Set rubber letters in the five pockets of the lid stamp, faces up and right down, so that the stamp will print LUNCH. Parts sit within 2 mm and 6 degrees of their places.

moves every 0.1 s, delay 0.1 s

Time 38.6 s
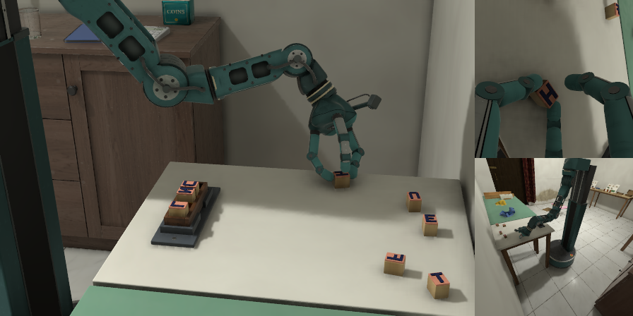C526 R546658552511566426419462455033t500475653i521512652m478513653e461619578

hold
Rt500507498
hold
R500498500
R497488499500502500500
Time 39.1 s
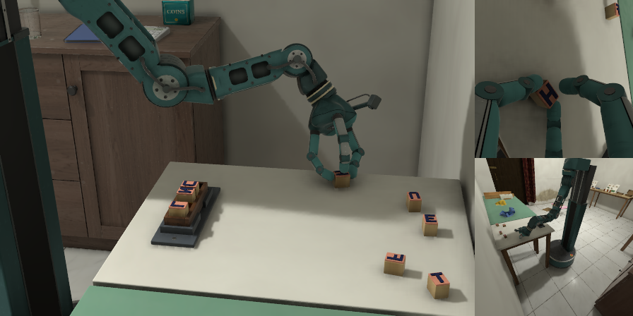C526 R546658552511566426419462455026t500476652i514508650m479512652e461619578

R492477498500504500500
R476473496500505499500
R458476493500505500500
R446482491500506500500
R443486489500507500500
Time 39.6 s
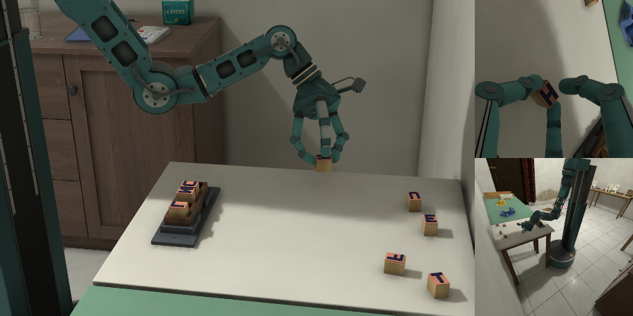C526 R534647550506566425416463460026t500476652i514508650m479512652e455622578

R442490489499507500500
R442492489499507501500
R441493490500507501500
R441493489500507500500
R441493489499507500500
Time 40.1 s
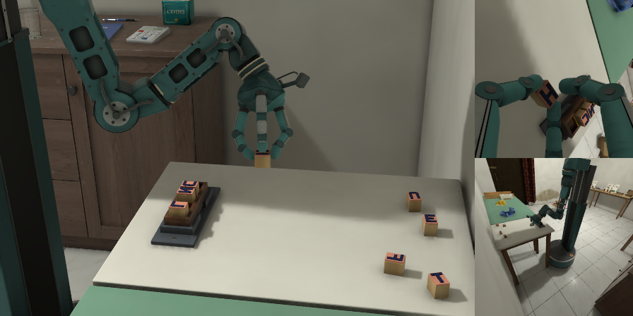C526 R504642544499567425412464469026t500476652i514508650m479512652e436630575

R443495489499507501500
R447498490500507501500
R454501491500507500500
R467507494500507500500
R481511496499506500500
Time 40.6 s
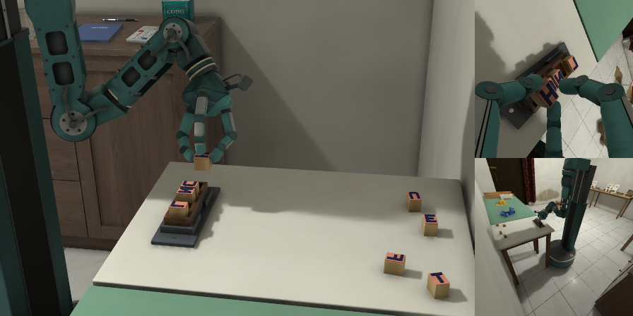C526 R478641539491567426409464479026t500476652i514508650m479512652e415633572

R492509498499504501500
hold
hold
hold
R501503501
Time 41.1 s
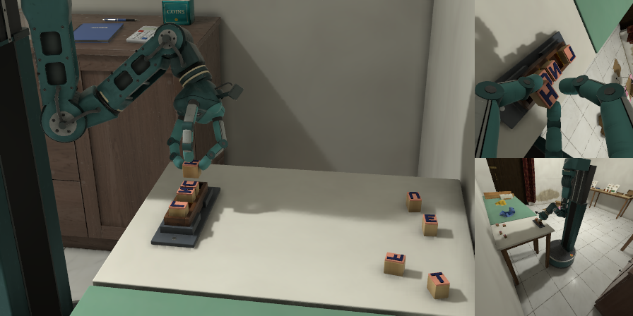C526 R474644538487566426408464484026t500476652i514508650m479512652e410633571

R501506501
R500509500500499501500
R500510500
R500509500
R500508500
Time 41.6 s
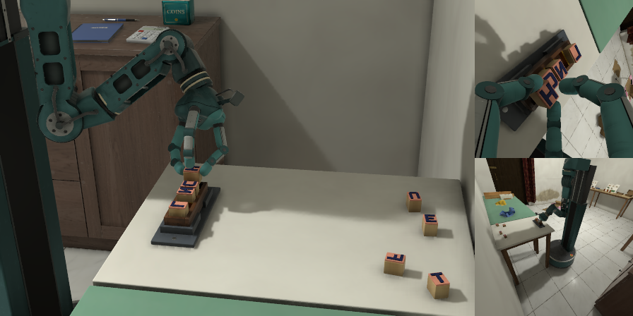C526 R475647539487566426409463483026t500476652i514508650m479512652e408633571

R499507500
R500506500
R500507500
R500508500
R500505500
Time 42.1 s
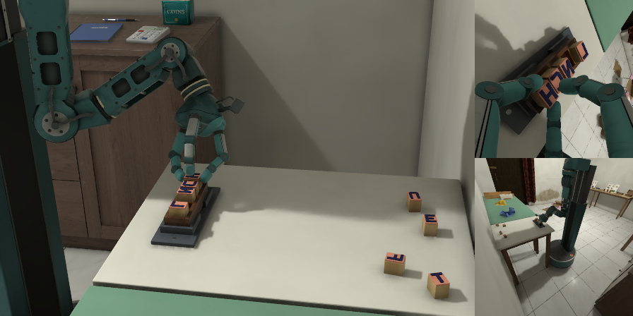C526 R475651539487566426409463483026t500476652i514508650m479512652e407633571

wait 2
Rt500503499m504497499
Rt500501500m501500500
Rt500499500i501501500m499500500
Rt500498500i502501500m499501500
Rt500498499i503502500m498501499
Rt500497499i503502500m498501499
Rt500497500m497502500
Rt500498500i505503501m499501500
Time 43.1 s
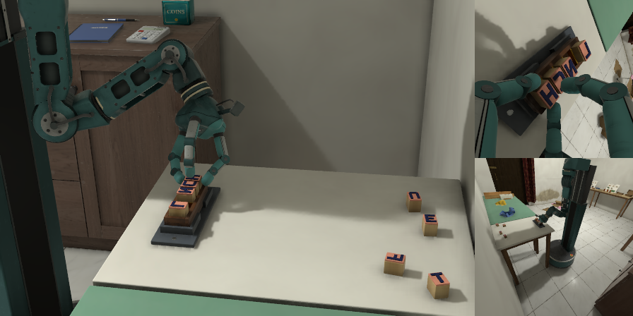C526 R475652539487566426409463483032t500473652i516510649m476514652e406633571

R500495500t500495500i510506502m496503500
R500486500t500495500i510506502
R506478499503500497500m496502500
R517474497507501492500i504502501
R531477495510501489500
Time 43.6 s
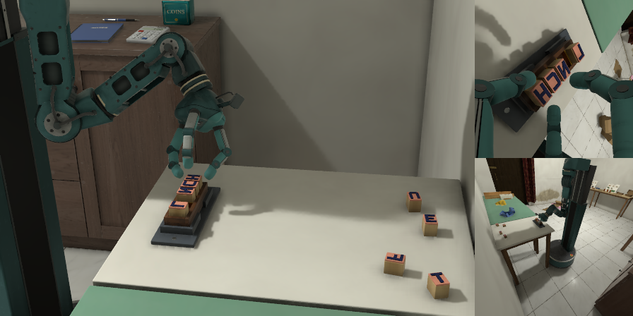C526 R475647539488567427408464483048t500467652i527516651m472516652e408633571

R545485494512500487500
R553492493512500486500
R556497492512501486500
R556499492513501486500
R555501492513500485500
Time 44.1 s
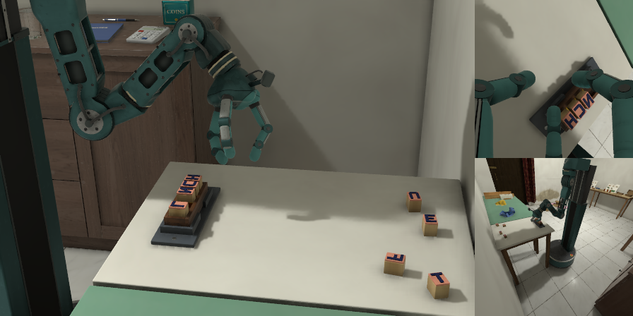C526 R498640536503581442403489479050t500466652i529516652m471517652e427632571

R555502492513500485500
R555502493512500485500
R556502493512500485500
R555503493513500485500
R555503492513500485500
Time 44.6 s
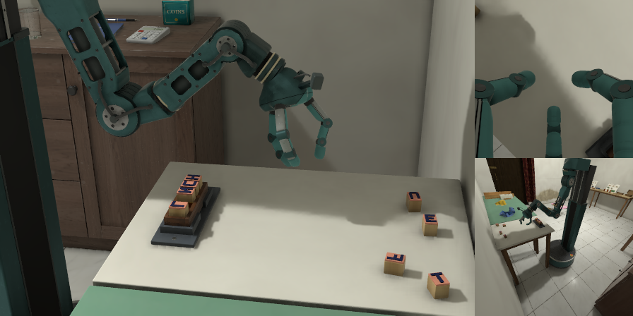C526 R527641533524589462403518481050t500466652i529516652m471517652e442628565

R555504493513500485500
R555506493512500485500
R554509494512500485500
R549513495513500485500
R540515496513500484500
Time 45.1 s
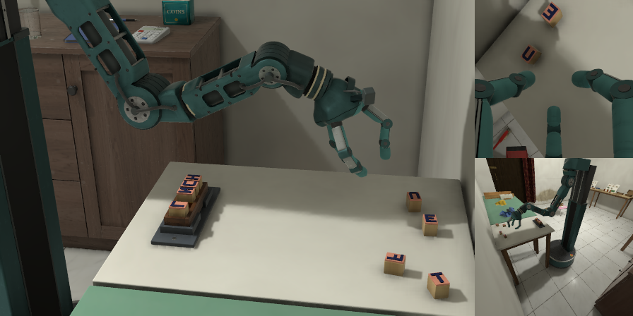C526 R556643530546587482411545489050t500466652i529516652m471517652e455621558

R528516497512501485500
R517515499511501487500
R508511500508501490500
R503506500
hold
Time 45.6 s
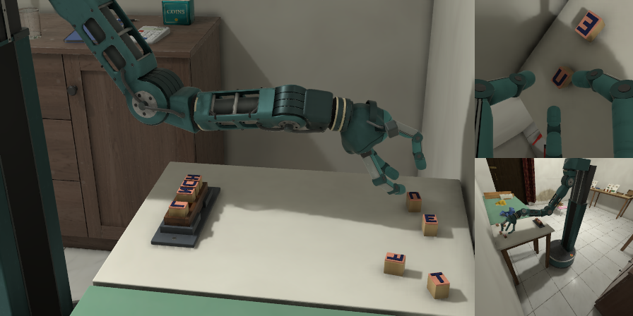C526 R571650529565576498424565501050t500466652i529516652m471517652e458618554

hold
hold
hold
R505507499
R510513499
R513515498
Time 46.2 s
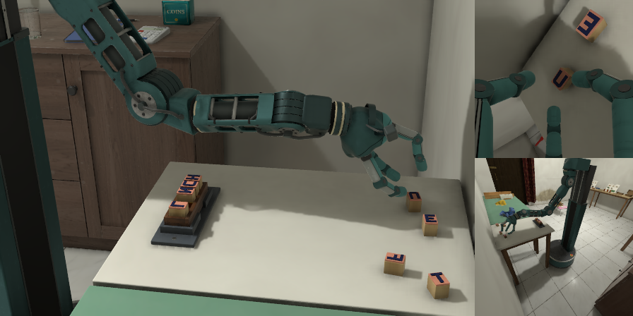C526 R571651529566575498425566502050t500466652i529516652m471517652e459618554

R512513499
R509510500
R506507500t500502500i498499500m502499500
R504504500t500508500i494496500m507496500
R503503500t500511500i490494500m510494500
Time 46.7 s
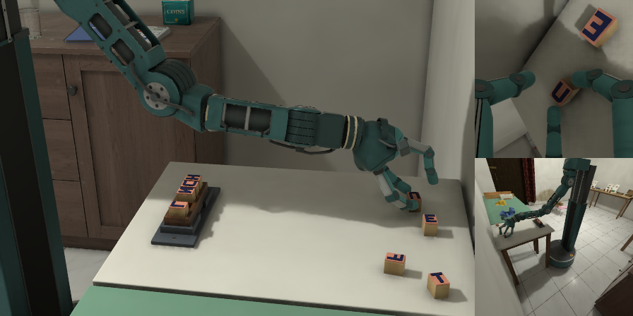C526 R577657528566575498425566502050t500467652i528516652m471517652e465613552

R502502500t500511500i491495500m510494500
Rt500502499i497498499m503498499
Rt500503498i494497497m506497497
Ri493496496m507496496
Rt500503499
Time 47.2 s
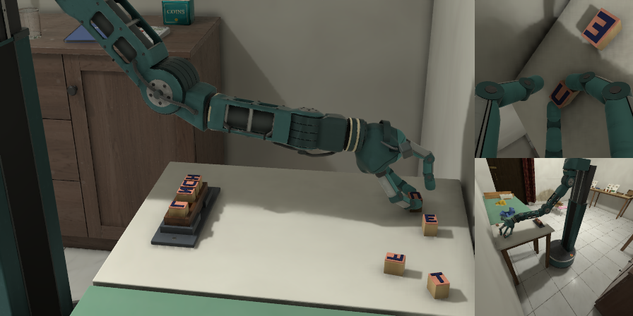C526 R578658528566575498425566502031t500478651i521512652m478513652e466612552

hold
hold
R500493500
R500486500
R500478500
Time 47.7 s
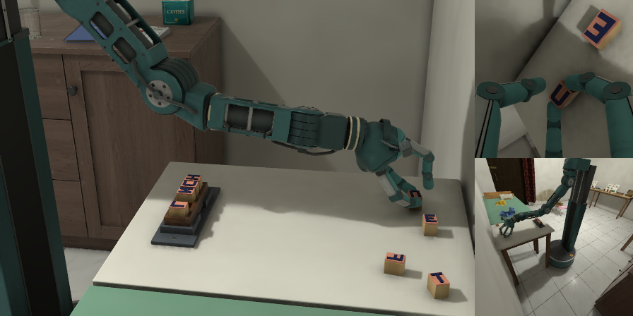C526 R578656528566575498425566502029t500480650i521512652m479512652e466612552

R500473500
R500473500
R499477500
R499487500
hold
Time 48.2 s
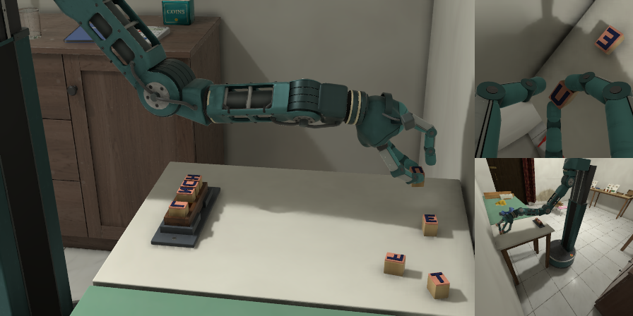C526 R577644528566575498425566502029t500480650i521512652m479512652e464614553

hold
hold
B500500501
B500500504
B500500507
B500500510
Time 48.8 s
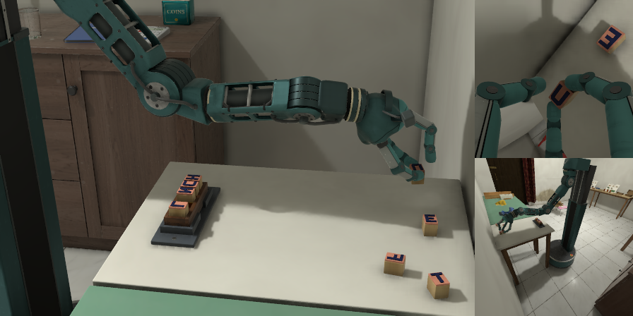C526 R578644529566575499425566501029t500480650i521512652m479512652e464614553

B500500512
B500500514
B500500516
B500500517
B500500517
